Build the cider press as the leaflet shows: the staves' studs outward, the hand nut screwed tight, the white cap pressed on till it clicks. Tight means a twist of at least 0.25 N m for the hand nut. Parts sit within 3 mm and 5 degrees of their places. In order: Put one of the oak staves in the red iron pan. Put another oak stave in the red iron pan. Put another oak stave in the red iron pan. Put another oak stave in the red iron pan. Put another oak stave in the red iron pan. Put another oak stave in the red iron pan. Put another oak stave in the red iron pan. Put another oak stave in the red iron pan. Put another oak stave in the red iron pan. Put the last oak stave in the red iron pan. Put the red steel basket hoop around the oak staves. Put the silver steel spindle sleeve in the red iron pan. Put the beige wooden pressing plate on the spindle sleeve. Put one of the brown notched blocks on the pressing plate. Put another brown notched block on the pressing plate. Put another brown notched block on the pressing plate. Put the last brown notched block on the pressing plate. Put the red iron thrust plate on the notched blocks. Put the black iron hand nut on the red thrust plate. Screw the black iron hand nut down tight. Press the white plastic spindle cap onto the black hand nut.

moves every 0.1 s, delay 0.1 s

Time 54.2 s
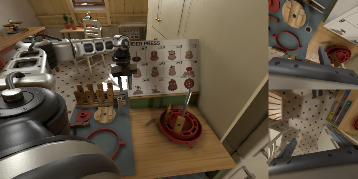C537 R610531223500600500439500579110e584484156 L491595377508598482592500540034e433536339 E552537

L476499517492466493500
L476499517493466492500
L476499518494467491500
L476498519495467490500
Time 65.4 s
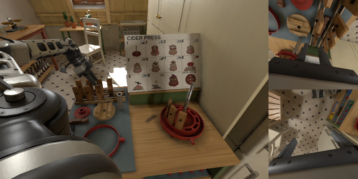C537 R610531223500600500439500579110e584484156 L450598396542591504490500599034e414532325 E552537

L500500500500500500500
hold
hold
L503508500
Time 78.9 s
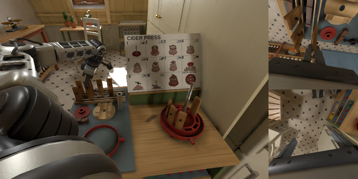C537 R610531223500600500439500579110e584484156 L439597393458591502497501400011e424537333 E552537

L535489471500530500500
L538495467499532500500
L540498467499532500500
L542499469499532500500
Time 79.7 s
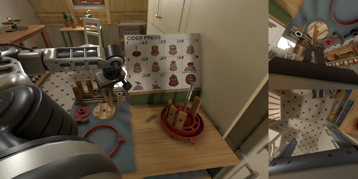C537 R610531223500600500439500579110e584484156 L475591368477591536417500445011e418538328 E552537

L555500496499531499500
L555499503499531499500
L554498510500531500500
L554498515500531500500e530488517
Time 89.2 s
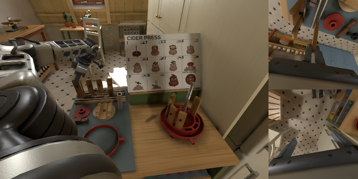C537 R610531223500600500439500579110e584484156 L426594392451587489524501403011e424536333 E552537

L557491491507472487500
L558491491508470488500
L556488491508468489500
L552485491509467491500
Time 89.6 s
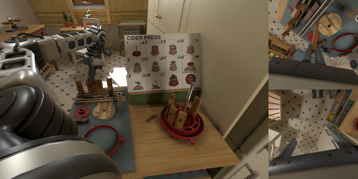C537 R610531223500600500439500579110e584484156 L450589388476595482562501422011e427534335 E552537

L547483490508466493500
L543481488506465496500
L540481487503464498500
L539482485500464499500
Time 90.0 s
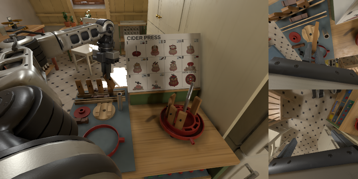C537 R610531223500600500439500579110e584484156 L472581383494599487593501463011e428534336 E552537

L541486485497465500500e515491509
L544490486493465500500e520488510
L549495490490465498500e525489512
L552499494489466496500e527490512
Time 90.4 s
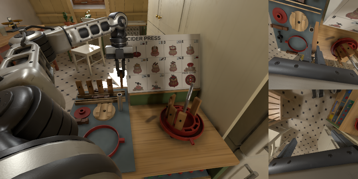C537 R610532223501600500439500579110e584485156 L490576376503598481599500517011e434531340 E552537

L555502499488468494500
L557504504488469491500
L558507509489471490500
L557507514490473489500
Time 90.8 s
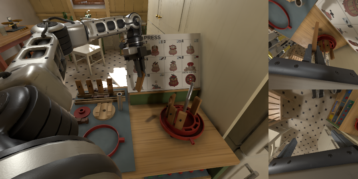C537 R610531223500600500439500579110e584484156 L515575375523592470579500562011e447527345 E552537

L556508516492477489500
L555508515494482491500
L554509507497489495500
L553510498500496498500
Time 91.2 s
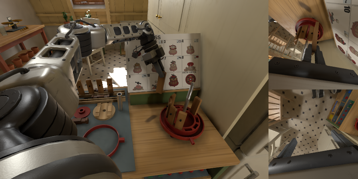C537 R610531223501600500439500579110e584484156 L540578381547583470553501585011e462529348 E552537

L550512488
L546513481
L537516480
L528519481
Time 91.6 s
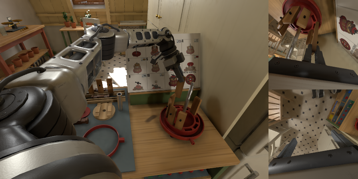C537 R610531223501600500439500579110e584484156 L562583376549582471550501587011e478531348 E552537

L517521487
L508521493
L502513497e502503500
L500504499e500498500
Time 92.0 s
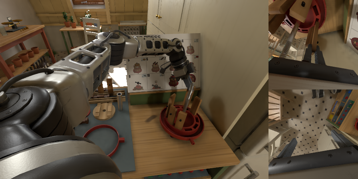C537 R610531223500600500439500579110e584484156 L571592370549582471550500587011e484535347 E552537

hold
hold
hold
L500501500
L500503500
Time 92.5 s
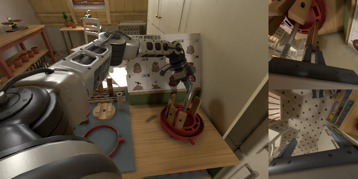C537 R610531223500600500439500579110e584484156 L571594370549582472550500587011e484534347 E552537

L499504500500500499500
L499504500
L499505500
L500505500
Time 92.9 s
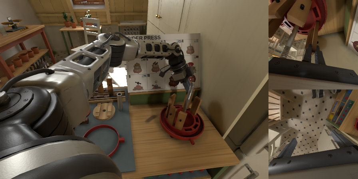C537 R610531223500600500439500579110e584484156 L570595370550582472550500587011e484535347 E552537

L501505500
L501505500
L500505500
L499505500
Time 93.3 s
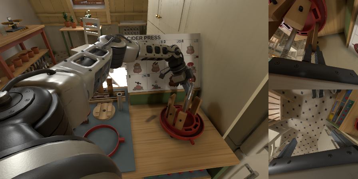C537 R610531223500600500439500579110e584484156 L571598370550582472550500587011e484537347 E552537

L500506500
L500506500
L500505500
L500505500
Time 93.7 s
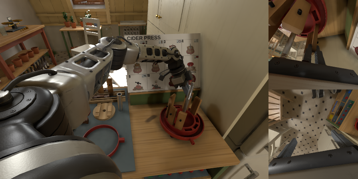C537 R610531223500600500439500579110e584484156 L570600370550582471550500587011e484538347 E552537

L500505500
L500505500
hold
hold
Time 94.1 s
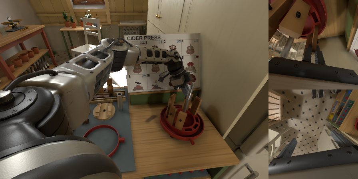C537 R610531223500600500439500579110e584484156 L570602370550582472550500587011e485539347 E552537

hold
hold
L500501499500500500514
L500501499500500500513
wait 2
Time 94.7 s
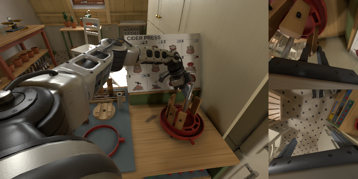C537 R610531223500600500439500579110e584484156 L570603369550582472550500587024e485539347 E552537

L499492501
L495479503
L485472507
L472473510
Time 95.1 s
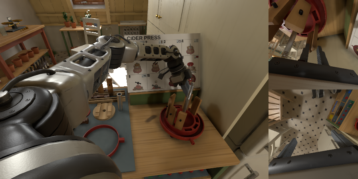C537 R610531223500600500439500579110e584484156 L569597371550582472550499587024e483537347 E552537

L460478512500499501500
L451485512501496503500
L447490511502492506510
L445493509503488508500
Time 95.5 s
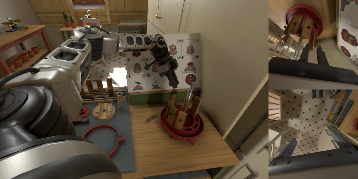C537 R610531223500600500439500579110e584484156 L550588376549584475545500589024e467532348 E552537

L445494508503487508500
L445495507502487508500
L445496508502486508500
L444497509502486508500
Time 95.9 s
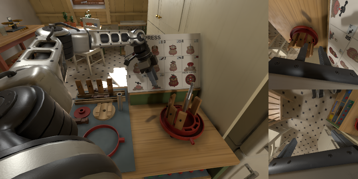C537 R610531223500600500439500579110e584484156 L525585380542590489526500596034e446530345 E552537

L444499511501486508500
L445501513500486507500
L446503516500487507500
L447504519500487507500
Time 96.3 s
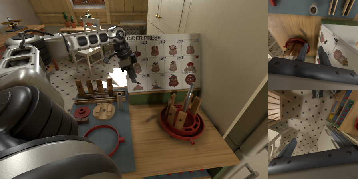C537 R610531223500600500439500579110e584484156 L500585385533594498505500600034e430533338 E552537

L449505522499488506500
L452506527499492504500
L457507532
L463508536500499501500
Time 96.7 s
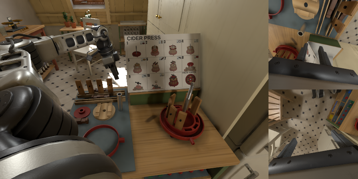C537 R610531223500600500439500579110e584484156 L478588396527596502490501599034e425535334 E552537

L470511536
L476514533
Re500500500 L484517526e527495515
L492521516
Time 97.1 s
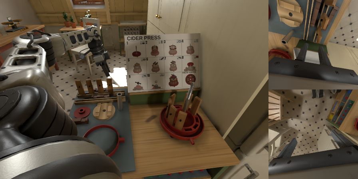C537 R610531223501600500439500579110e584484156 L465593411526597501489501599034e433533339 E552537

L498516509
L499508503501500501500
hold
L500500500
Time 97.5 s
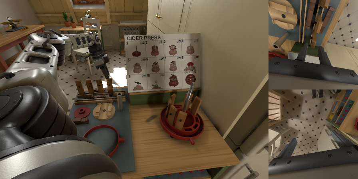C537 R610531223500600500439500579110e584484156 L464598414526597502490500599034e440533342 E552537

hold
L501505500
L503512501
L503517501
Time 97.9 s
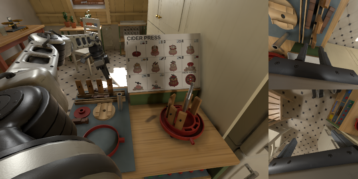C537 R610531223500600500439500579110e584484156 L464600414525597503489500599034e440534342 E552537

L503517501
L503515501500500499500
L502511500
L501507500
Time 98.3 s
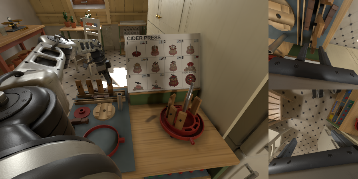C537 R610531223500600500439500579110e584484156 L466607414526597502490500599034e443536344 E552537

hold
L500500500500500500466
hold
hold
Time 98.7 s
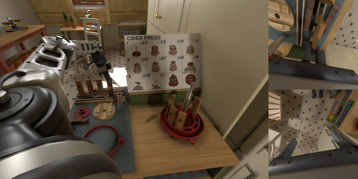C537 R610531223500600500439500579110e584484156 L466608414526596502490500599011e443537344 E552537

hold
L500493500
L500480500
L500469497500505501500
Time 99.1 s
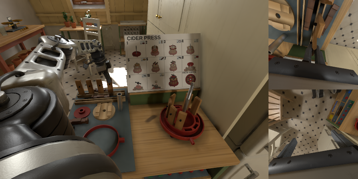C537 R610531223500600500439500579110e584484156 L466606414526597502490500599011e443536344 E552537

L501463492500515501500
L505463486500525501500
L508467479500531502500
L511471474500534502500
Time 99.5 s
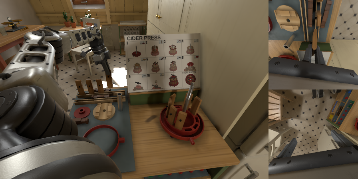C537 R610531223500600500439500579110e584484156 L467590410524597496517500598011e439532342 E552537

L514474472500535501500
L518477472500535501500
L520479473500534502500
L523480474501534501500
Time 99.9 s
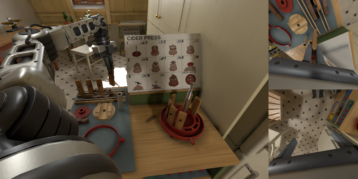C537 R610531223500600500439500579110e584484156 L474579398517598486565500576011e435530340 E552537

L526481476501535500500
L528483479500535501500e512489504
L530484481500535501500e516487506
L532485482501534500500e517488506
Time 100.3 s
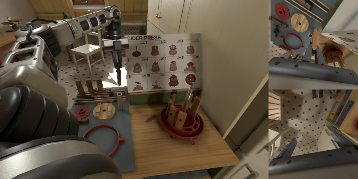C537 R610531223500600500439500579110e584484156 L486571387506598481595500531011e437528341 E552537

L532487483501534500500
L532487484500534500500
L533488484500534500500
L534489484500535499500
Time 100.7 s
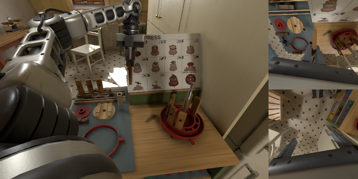C537 R610531223500600500439500579110e584484156 L500565380495598482598501478011e446522344 E552537

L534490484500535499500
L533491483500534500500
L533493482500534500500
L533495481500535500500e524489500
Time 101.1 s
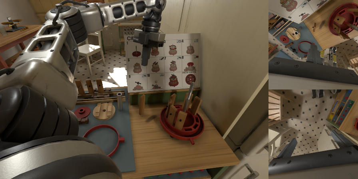C537 R610531223501600500439500579110e584484156 L515560372487598487572500431000e458518346 E552537

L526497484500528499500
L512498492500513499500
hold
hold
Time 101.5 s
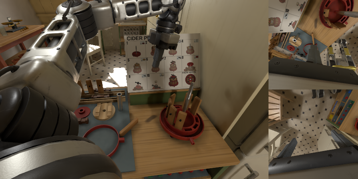C537 R610531223500600500439500579110e584484156 L523559367484598492546500411000e465515346 E552537

L495511496502498497500
L490523491504496494530
L485531489505495491500
L483536488506494490500
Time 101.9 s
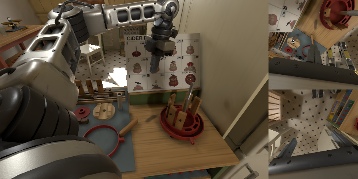C537 R610531223500600500439500579110e584484156 L520566364490599495550501413015e459518346 E552537

L482540486506493489500
L481541485507493488500
L480542485508493488500
L479542485508493489500
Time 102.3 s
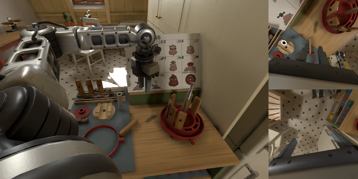C537 R610531223500600500439500579110e584484156 L512584358508599506559500419030e439528342 E552537

L479542486509492489500
L480541486509492489500
L480540486509493490500e468513472
L481538487509494491500
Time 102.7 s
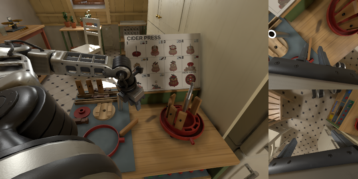C537 R610531223500600500439500579110e584484156 L503603352523595521568500427030e422537332 E552537

L485534489508495492500
L487531492507495493500e493496492
L493527496505496495500e502493503
L497522499503499497500e508496508
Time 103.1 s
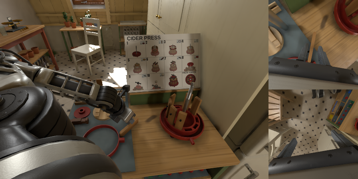C537 R610531223500600500439500579110e584484156 L496618347531589534574500433030e414538324 E552537

L499512500e506498506
hold
hold
hold
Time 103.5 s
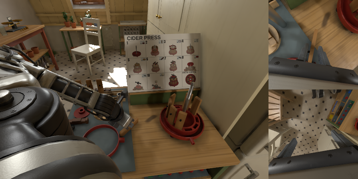C537 R610531223500600500439500579110e584484156 L496622347533587536574500433030e416537326 E552537

L500500501
hold
L501504502
L503511503500499500500
L504516504
L503516503
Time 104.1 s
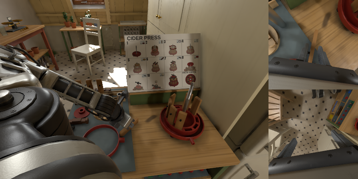C537 R610531223500600500439500579110e584484156 L497624348533587536574500433030e418537328 E552537

L502513502
L502510502
L502507501
hold
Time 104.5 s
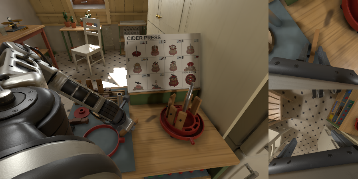C537 R610531223500600500439500579110e584484156 L498630349533587536575500433030e423538333 E552537

L500500500500500500470
hold
L500500500
hold
hold
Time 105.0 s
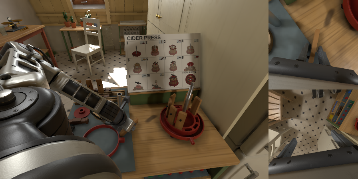C537 R610531223500600500439500579110e584484156 L498631349533587536575500433030e424538333 E552537

hold
hold
hold
L500493500
L500480500e489495492
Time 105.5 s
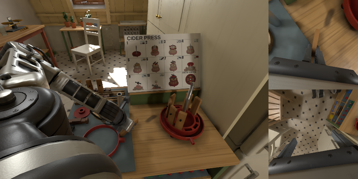C537 R610531223500600500439500579110e584484156 L498631349532588536575500433011e424538333 E552537

Re501499499 L501469500498504502500e485492488
L503463497495511506500
L508460494493519510500
L514460491491525512500
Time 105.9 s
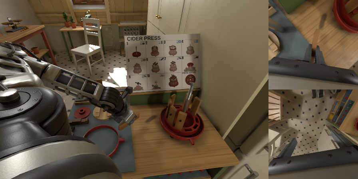C537 R610531223500600500439500579110e584485156 L499617348530591528567501425011e418536328 E552537

L520464488491528514500
L525467486492530516500
L528471484494530517500
L531476483496529517500
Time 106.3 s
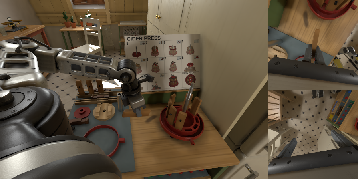C537 R610531223501600500439500579110e584485156 L508601343516599506528501404011e426535334 E552537

L533480483498529517500
L534483484500529518500
L536486486502528518500
L538488488504528516500
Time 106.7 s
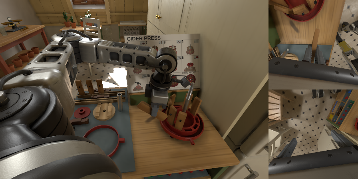C537 R610531223501600500439500579110e584485156 L523593335490599502483500401011e453534347 E552537

L539489489506529515500
L539489491508529515500e571483490
L541490494510529514500e567472482
L543490497511529513500e562466474
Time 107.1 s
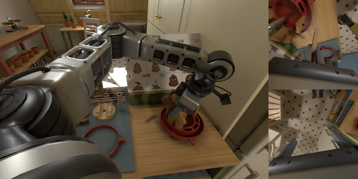C537 R610531223501600500439500579110e584484156 L540587331471593521442500418011e486529346 E552537

L544494502512529511500e556472469
L545499507514529510500
L544505514515529508500
L541513521516529507500
